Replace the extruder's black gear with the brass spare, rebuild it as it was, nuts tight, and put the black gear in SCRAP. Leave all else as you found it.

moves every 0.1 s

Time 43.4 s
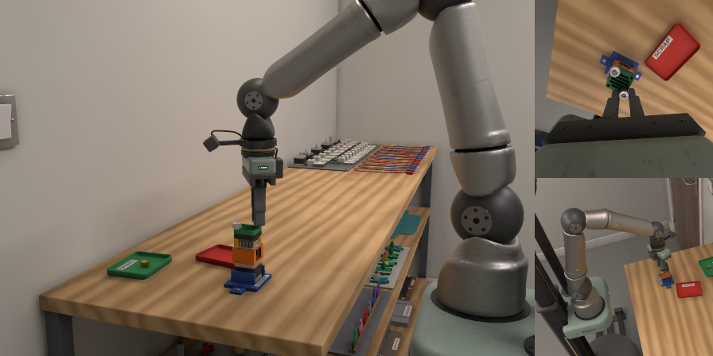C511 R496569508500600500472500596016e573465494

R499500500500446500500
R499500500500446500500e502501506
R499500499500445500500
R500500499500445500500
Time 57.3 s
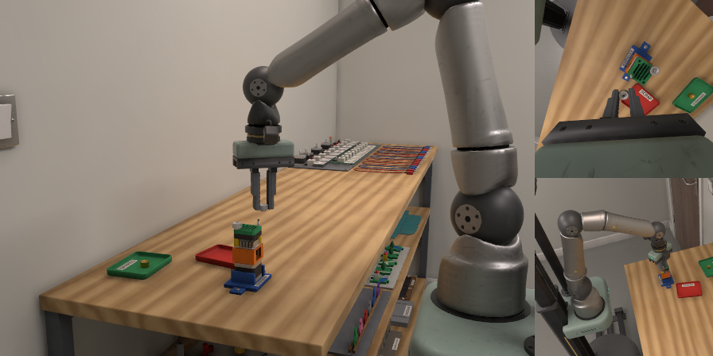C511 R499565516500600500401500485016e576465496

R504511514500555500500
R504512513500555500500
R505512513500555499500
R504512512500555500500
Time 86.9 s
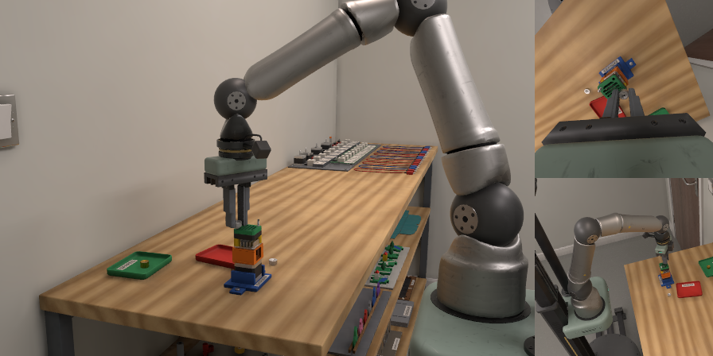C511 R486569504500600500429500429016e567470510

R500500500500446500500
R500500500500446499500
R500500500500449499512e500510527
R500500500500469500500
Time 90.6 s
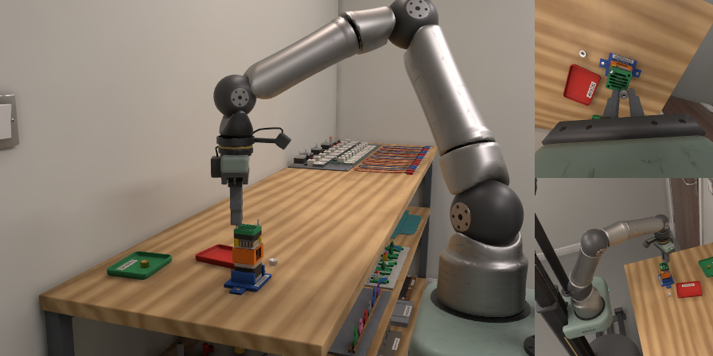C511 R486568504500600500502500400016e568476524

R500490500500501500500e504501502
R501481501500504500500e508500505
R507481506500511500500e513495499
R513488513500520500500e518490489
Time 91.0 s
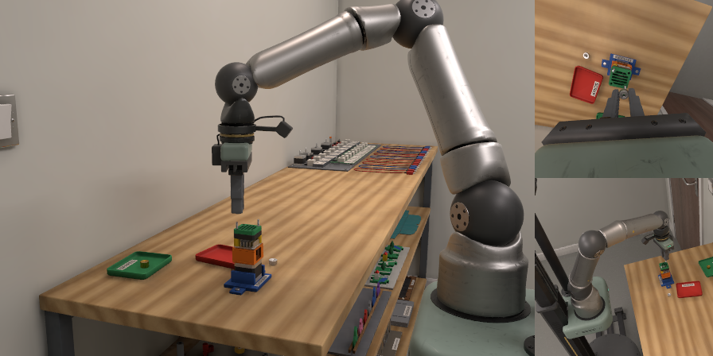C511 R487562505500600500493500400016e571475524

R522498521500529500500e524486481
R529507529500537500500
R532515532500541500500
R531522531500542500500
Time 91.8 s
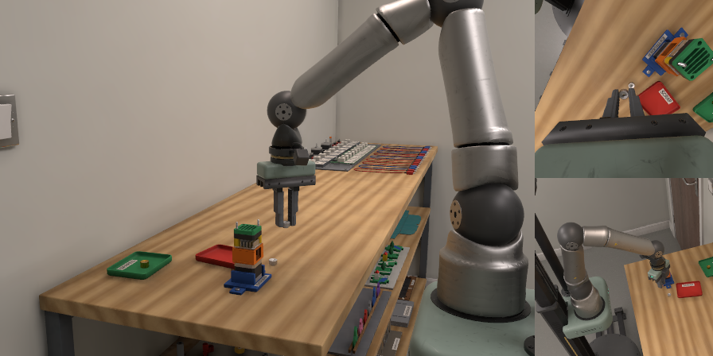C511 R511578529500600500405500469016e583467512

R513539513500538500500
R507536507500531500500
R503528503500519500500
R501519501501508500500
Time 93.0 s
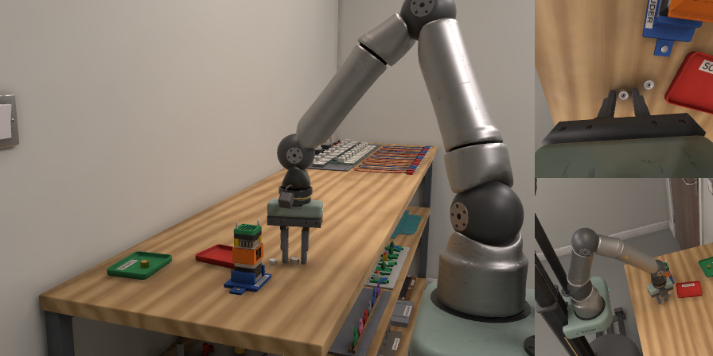C511 R514597533500600500402500518028e575472521

R499477498500510500500
R493466492500524499500
R487459486500537499528
R482456480500543500500
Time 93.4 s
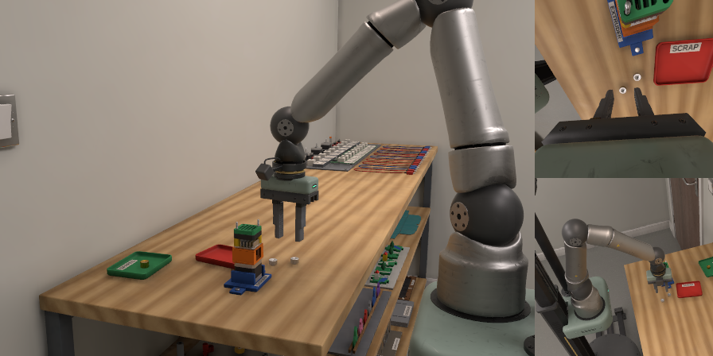C511 R510581528500600501418500557052e578467509

R479458477500545501500
R477461475499546500500
R476464472499545500500
R474470471500544500500
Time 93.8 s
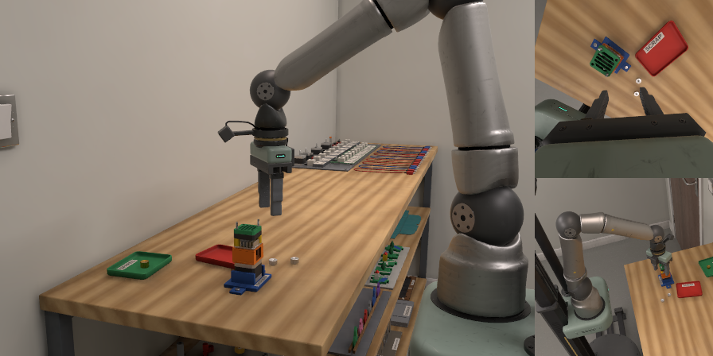C511 R500564516500600500474500596056e579465497

R474478471500541500500
R478494476500534500500
R484510482499528500500
R491525490499523500500e485507515
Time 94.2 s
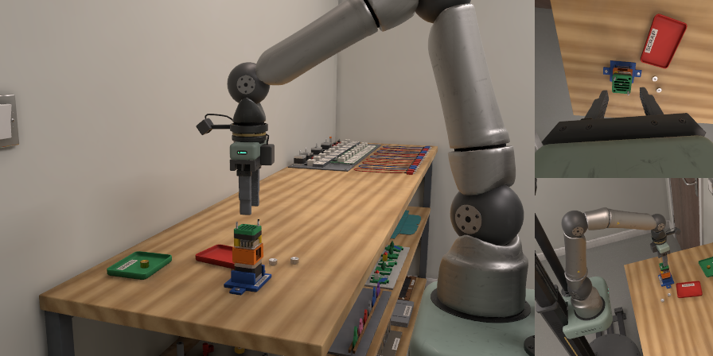C511 R491564507500600500523500597056e574466498

R496534496500519500500
R499528499500511500500
R500516499500503501460
R501507501500500501460
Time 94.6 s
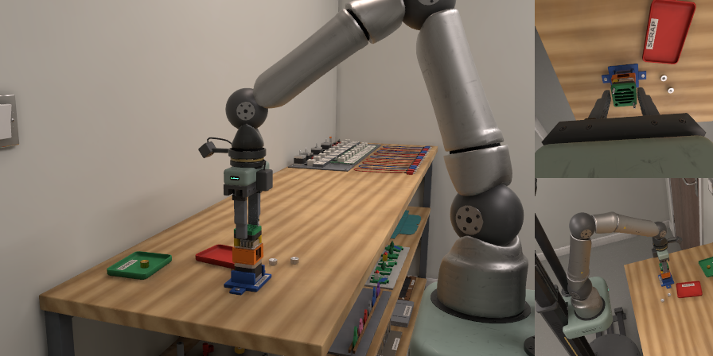C511 R491574506500600500536500593041e568468503

R500502500500500500460
R499502500500500500490
R499502500500500500490
R500502500500500500490
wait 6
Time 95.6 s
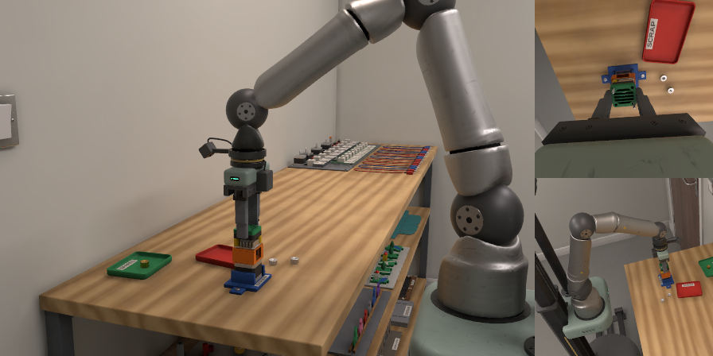C511 R491574506500600500536500593041e568468503

R499491500
R499481500
R500471500
R500469499
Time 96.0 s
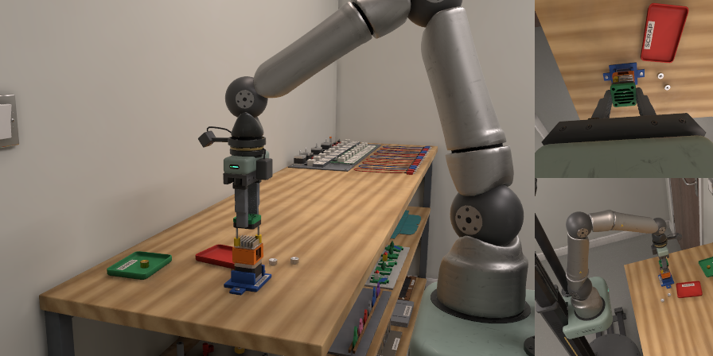C511 R491567506500600500536500593041e571467500

R501479495500501500500
R503494489500502500500
R506507477500505500500
R510518466500508500500
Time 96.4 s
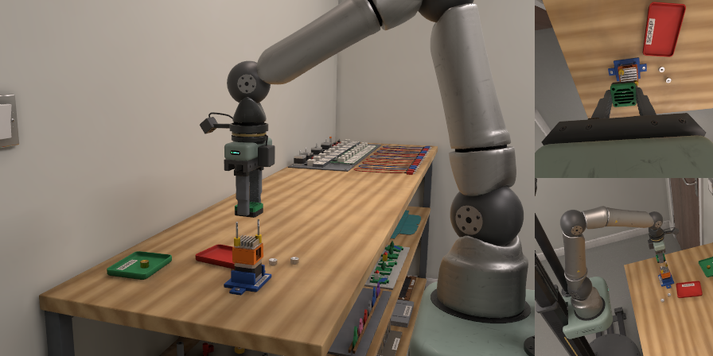C511 R493563500500600500540500592041e574465495

R511527462500510500500
R511533464499511500500
R509538468499511500500
R508542473500510500500
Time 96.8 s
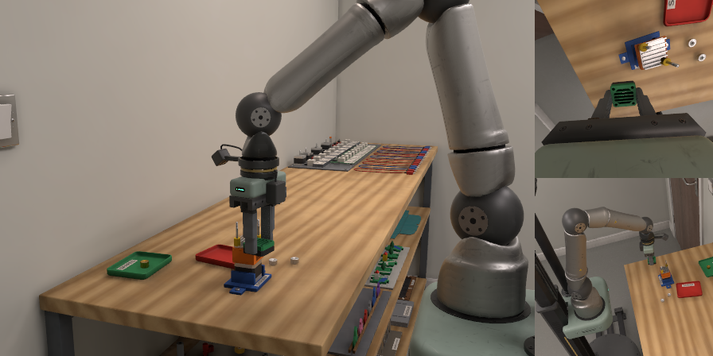C511 R497577485500600500554500584041e570466494

R505542481500509500500
R503538489500508500500
R502529494500506500500e479508509
R501519498500504500500
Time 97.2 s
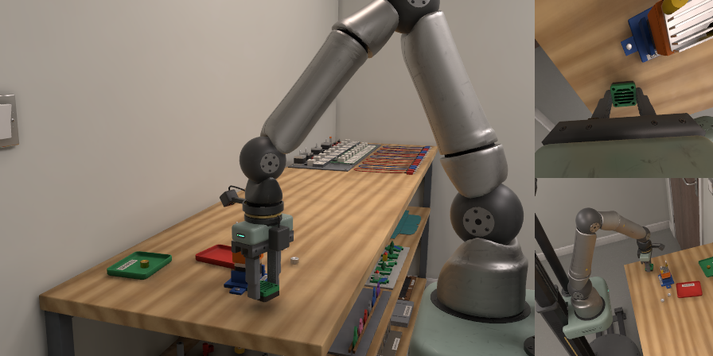C511 R499593479500600500564499577041e559470498

R500512500
R500508500
hold
R500501500500500500515
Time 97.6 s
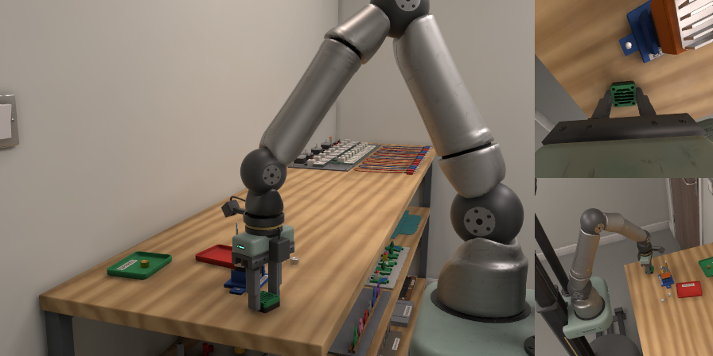C511 R499597479500600500565500576041e556471499

hold
hold
hold
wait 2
R500489500
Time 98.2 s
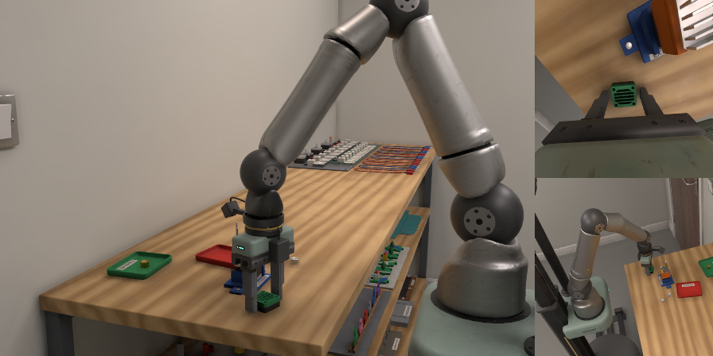C511 R499597479500600500565499576056e556472499

R500477501500499501500
R500465507500495501500
R499458514500491500472
R498456522500490499500
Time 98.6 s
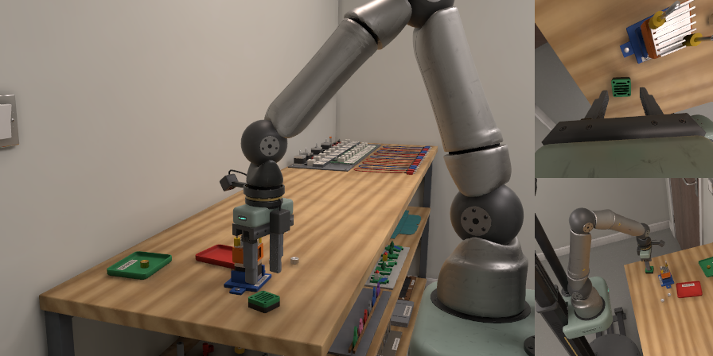C511 R499583482499600500559500580048e568467495

R497459528500490499500
R496463533500490500500
R497467536500490500500
R496474538500490500500
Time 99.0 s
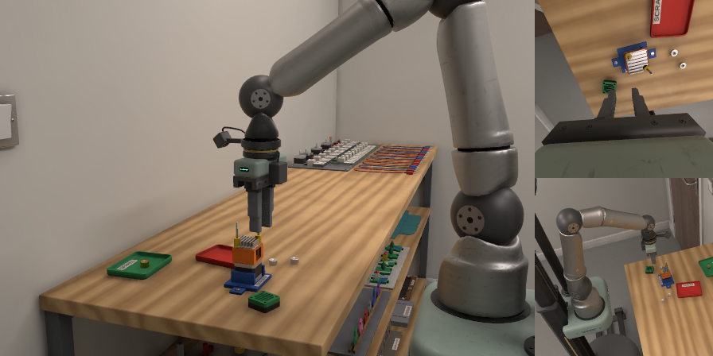C511 R497566496500600500546500589028e577464492

R496483537500491500500
R497497528500493499500
R498511516500495500500
R499522507
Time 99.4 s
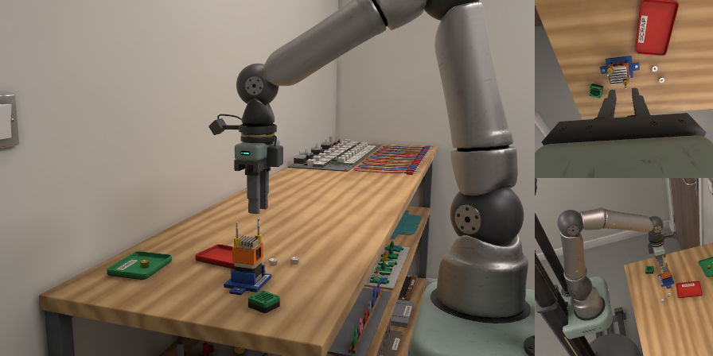C511 R496564508500600500536501593028e576465495

R500528502
R500525500
R500518500e493504511
R500511499
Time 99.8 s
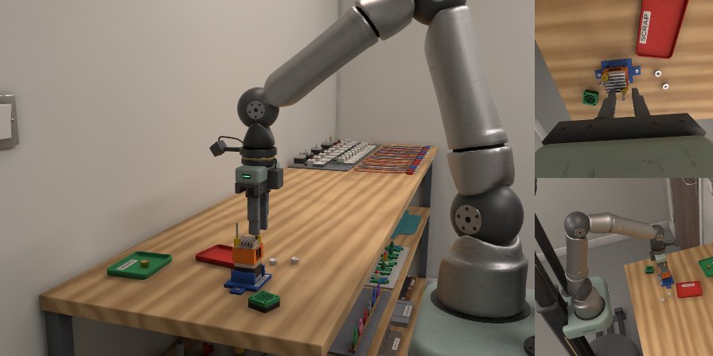C511 R496574508500600500536500593028e572467501

R500507500
hold
hold
R500500500500500500472
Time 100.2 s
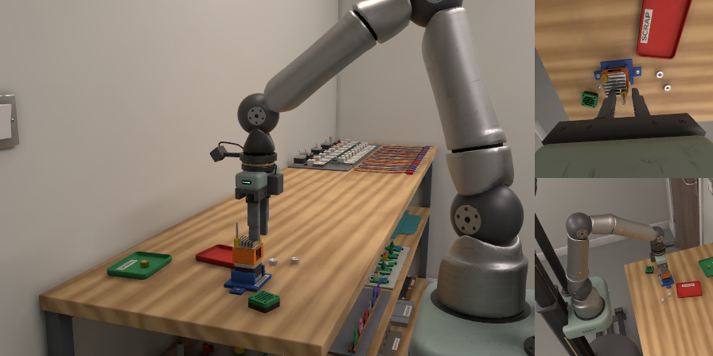C511 R496576508499600500536500593028e571467502

hold
hold
hold
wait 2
R500491500
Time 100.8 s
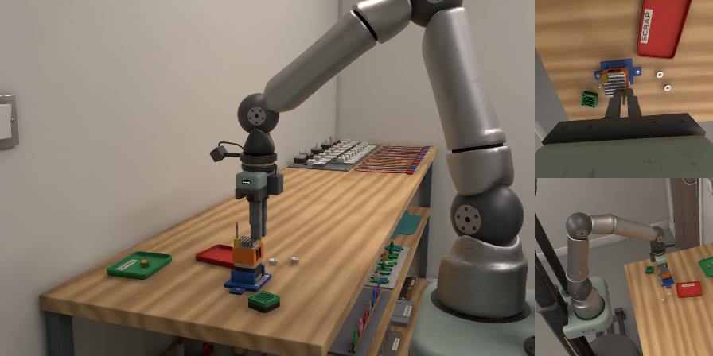C511 R496576508499600500536500593011e571467502

R500480500
R500469500
R500463500
R502470502500498499500
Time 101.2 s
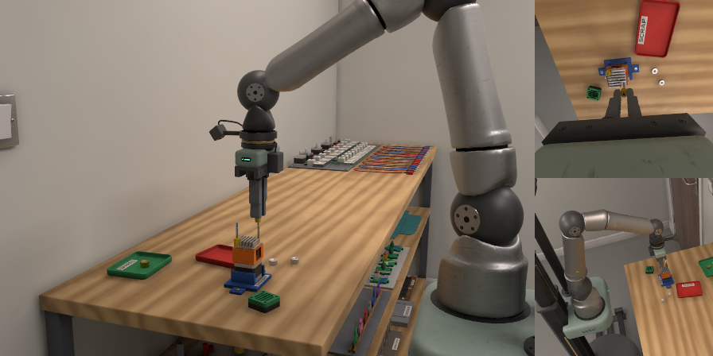C511 R496564508499600500536500593011e577465496

R504483504500495499500
R509501508500491500500
R515515513500486500500
R519529517500480500500
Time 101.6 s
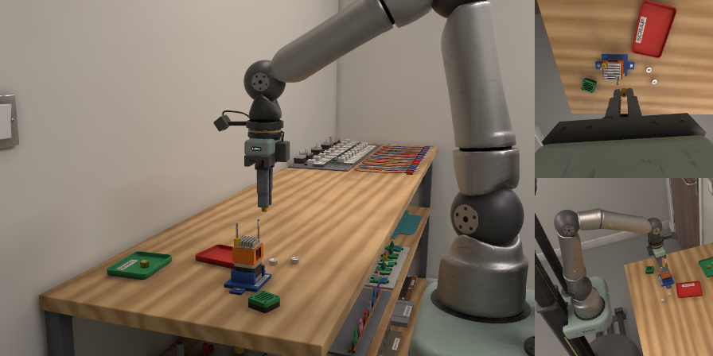C511 R500563512500600500522500597011e579464493

R520539518500475500500
R519543517500473500500
R516544515501474500500
R512542510501476500500
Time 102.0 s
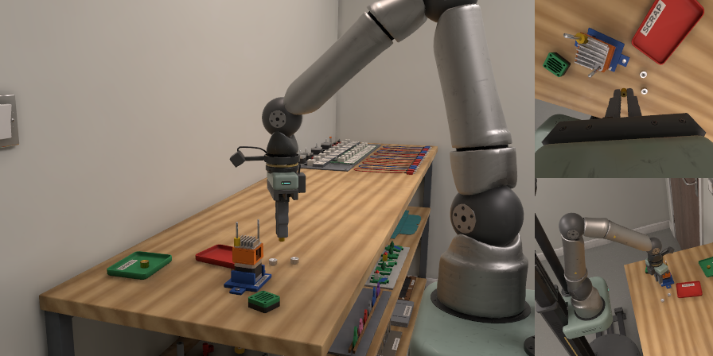C511 R508581519500600500483500599011e576466501

R508537506500479500500e488509529
R504527504500485500500
R501518502500491501500
R500512500
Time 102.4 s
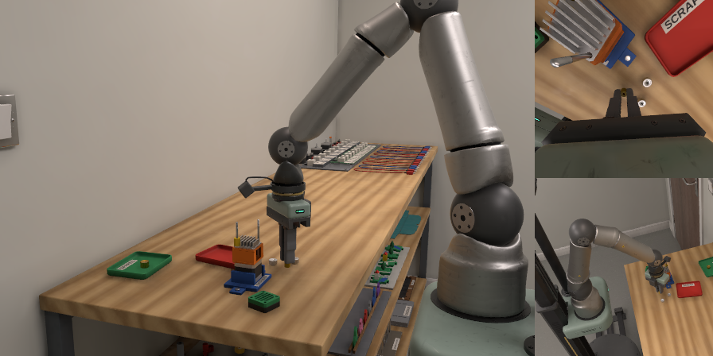C511 R510594521500600500460500592010e572469511

R500508500500499500500
R500504500
R500501500500500500518
hold
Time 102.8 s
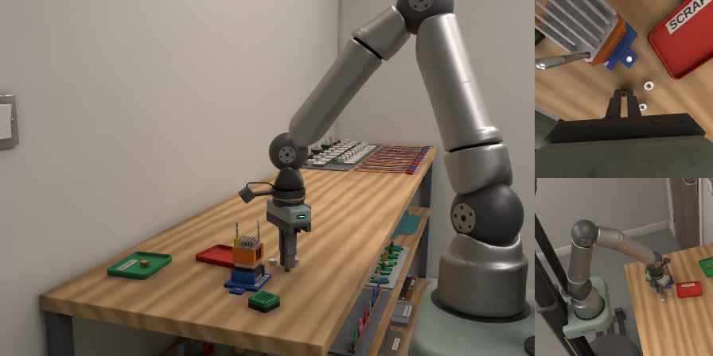C511 R510596521500600500459500591015e571470512

hold
hold
R500500500
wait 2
R500488500
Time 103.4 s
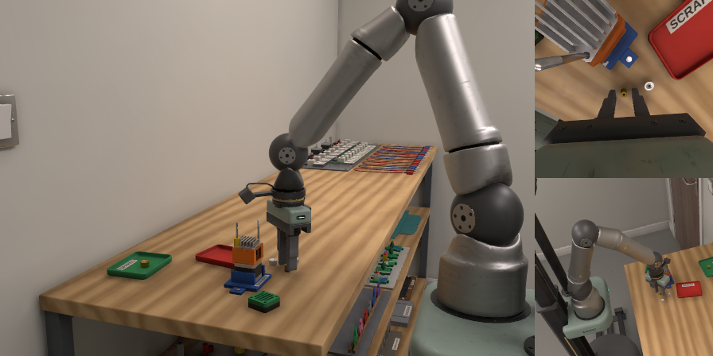C511 R510596521500600500459500591028e570470512

R500474500500502500500
R498461498501510500500
R495452496500519499500
R489449492500523500500
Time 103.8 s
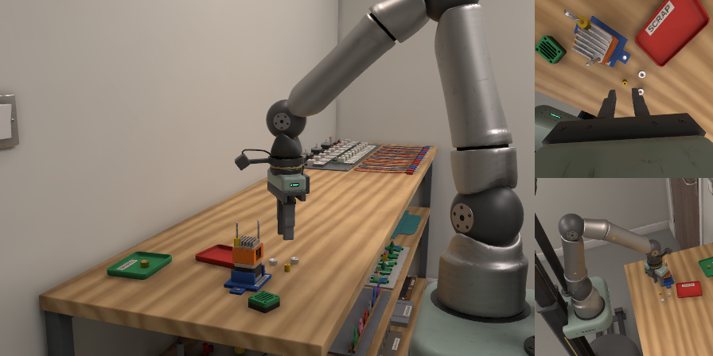C511 R509577520500600500478500598028e578465501

R483452488500524500500
R474459482499524500500
R467467477499524500500
R463480474500523499500
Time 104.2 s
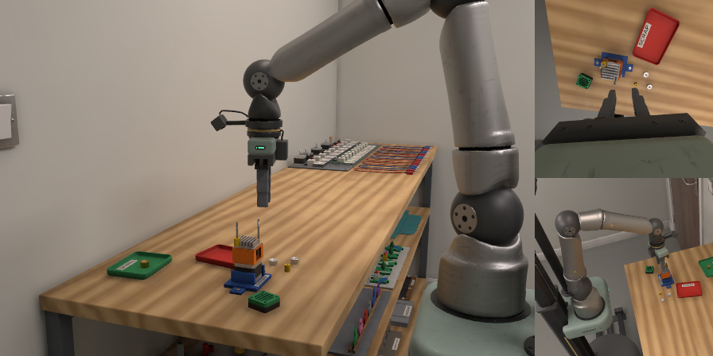C511 R496560511500600500515500599028e579464495

R462493473500521500500
R472506480500516500500
R485516489500511500500
R493527496
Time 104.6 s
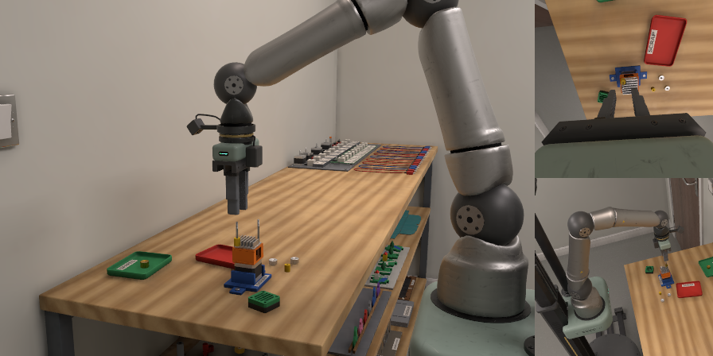C511 R486564504500600500535499594028e569467501

R498533499e487507514
R500528500e490506513
R501519501
R501512500
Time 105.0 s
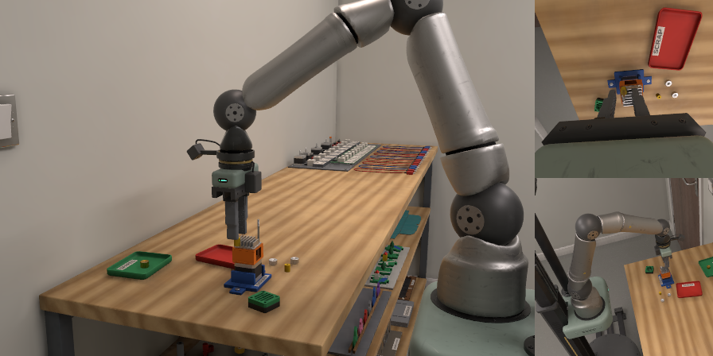C511 R486575504500600500535500594028e564470506

R500507500500500501472
R500503500
R500501500
hold
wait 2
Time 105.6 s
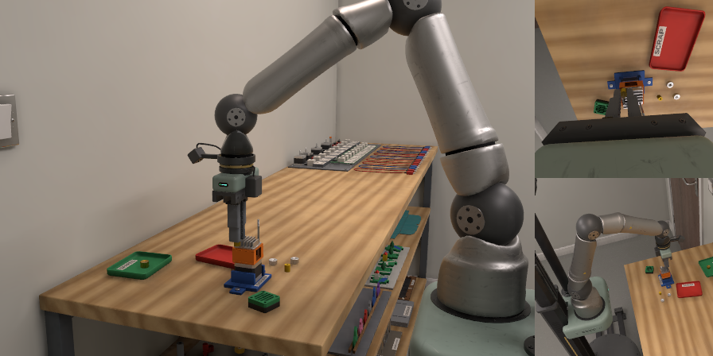C511 R486576504500600500535500594011e563470506

R500490500
R500479500
R500469500
R500464500
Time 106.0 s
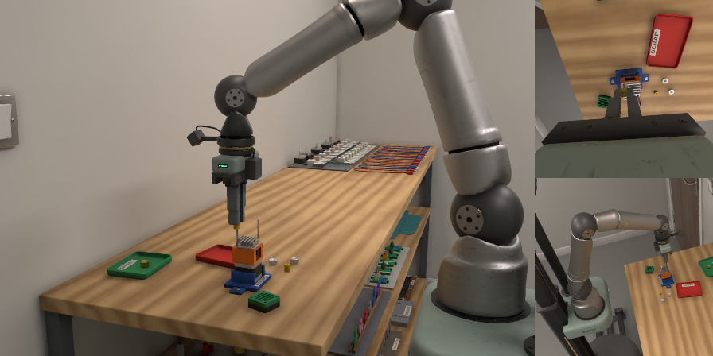C511 R486566504499600500535500594011e567468503

R500472498
R499487495
R496504487
R494517477
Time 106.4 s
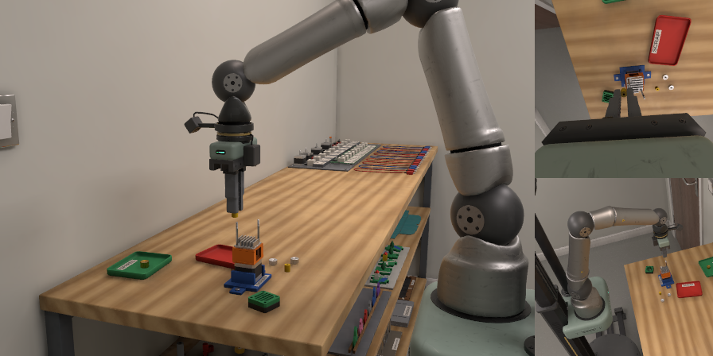C511 R485562499500600500535500594011e569467500

R492529471
R491535467
R491539466
R492540468
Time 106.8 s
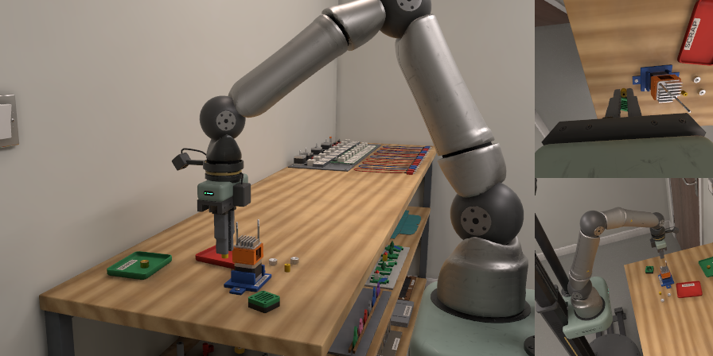C511 R481578485500600500535500594011e558471502

R493539474e470516505
R494536480
R497529488
R499520494
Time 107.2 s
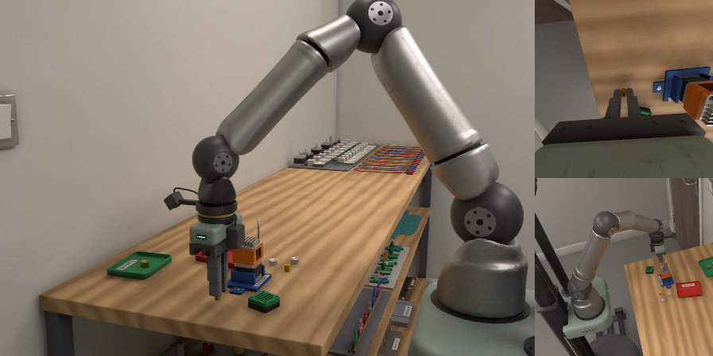C511 R479593477500600500535500594011e546478503

R500513498
R500508499
R500504500
R500501501500500499517
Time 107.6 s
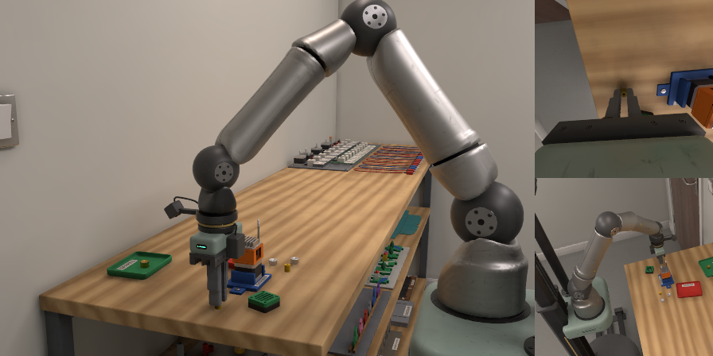C511 R479596477500600500535500594011e544479503

hold
hold
R500500500
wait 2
R500488500
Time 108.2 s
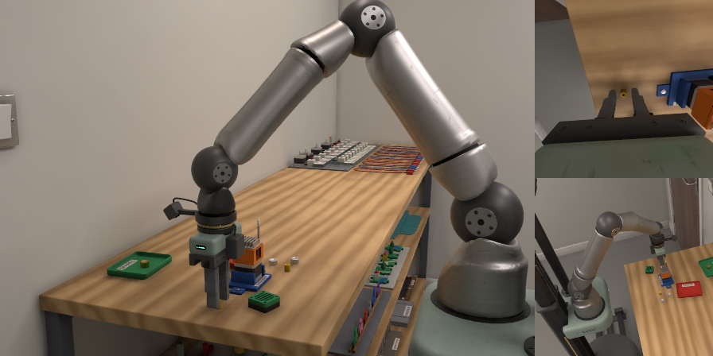C511 R479596477500600500535500594028e543480503

R500474501500500501528
R502460504
R504452509
R507451517
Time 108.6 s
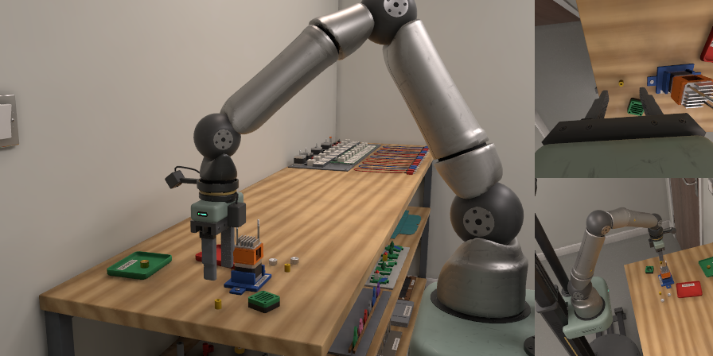C511 R480580479499600500535500594056e554473501

R511454525
R514461533
R516470539
R516486540
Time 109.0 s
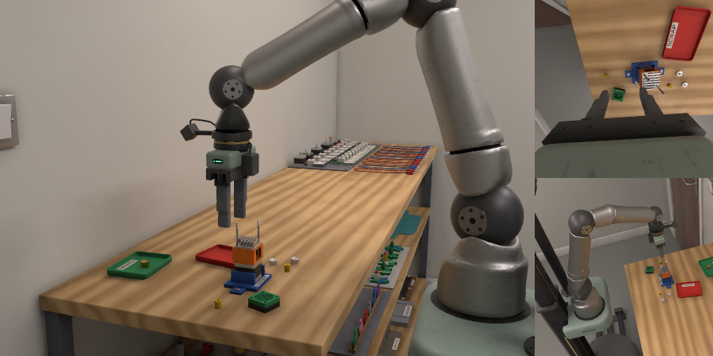C511 R486562493499600500535500594056e569467498

R515503536e511498505
R510522527
R507537517
R503543508
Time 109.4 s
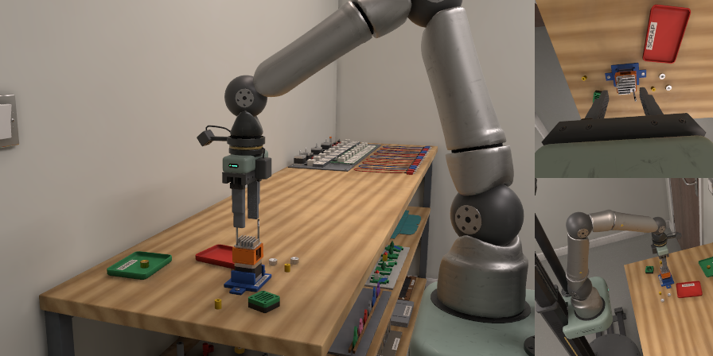C511 R491570505500600500535500594056e570468502

R501542503
R500530500
R500516499
R500506500500501500500
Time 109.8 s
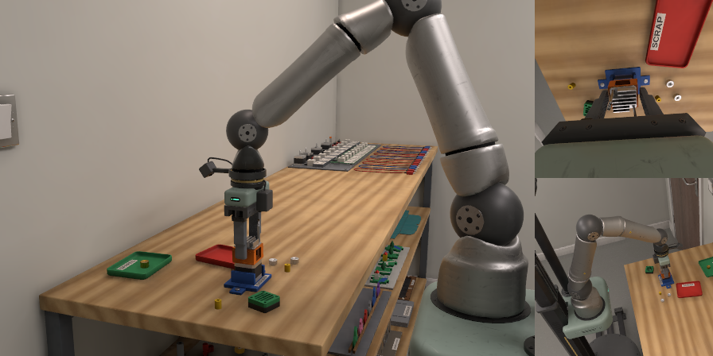C511 R491584506500600500535500594056e564471507

R500502500
R500500500500500500500
R500500500500500500460
R500500500500500500460
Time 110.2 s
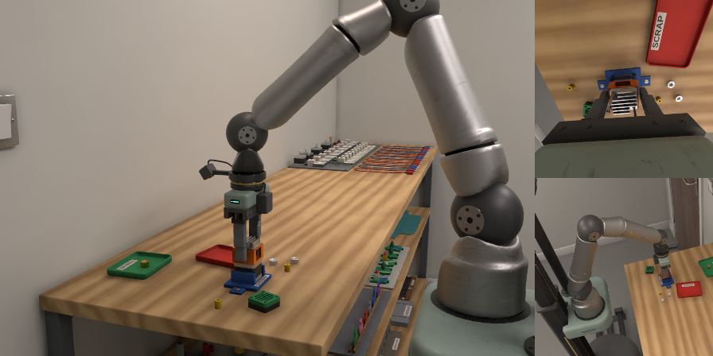C511 R491584506500600500536500593054e563471507

R500500500500500500460
R500499500500500500490
R500499500500500500490
R500500500500500500490
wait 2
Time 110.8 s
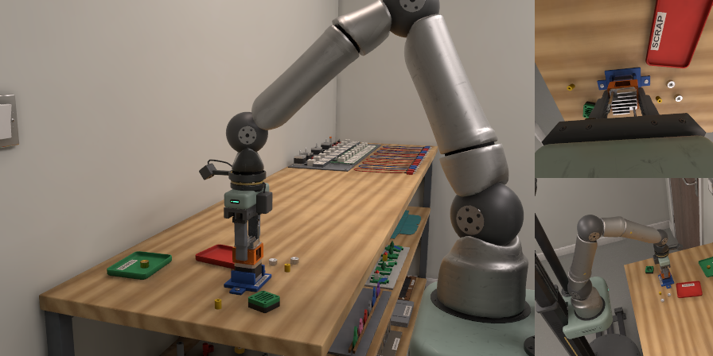C511 R491584506500600500536500593047e563471507

hold
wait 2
R500491500
R500480500
R500467500
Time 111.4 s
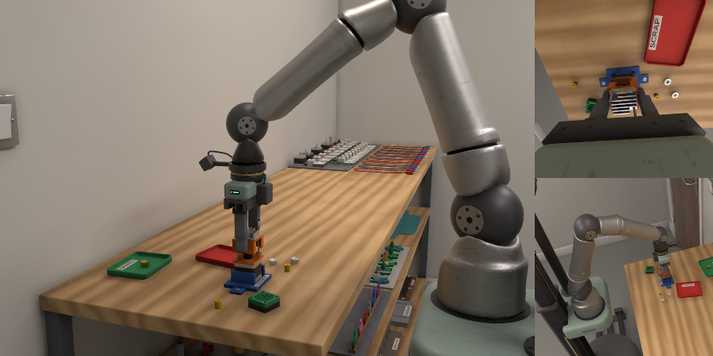C511 R491578506500600500536500593047e565470506

R500458500
R501456500
R499462500
R491474500500501500500
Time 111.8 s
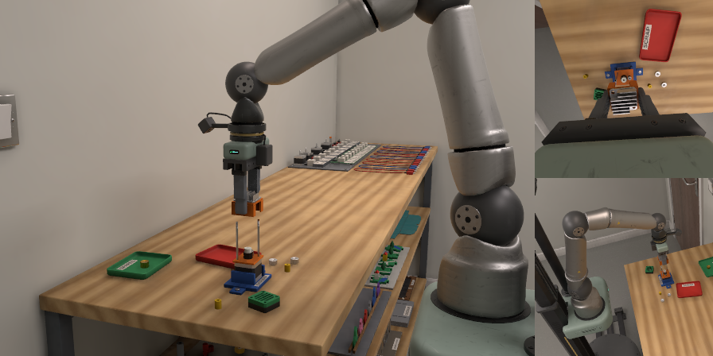C511 R490561506499600500536500593047e573466498

R482487501500503500500
R470501503500505500500
R461514504500507500500e463518529
R462525503500507500500
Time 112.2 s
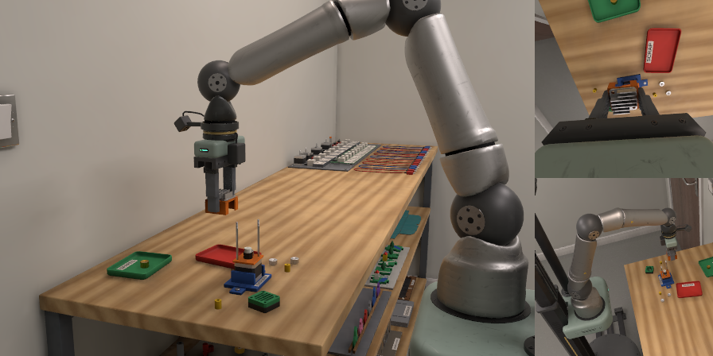C511 R476563507500600500544500590047e563471506

R469531503500507500500
R477533501500506501500
R483534501500506501500
R489533501500505501500
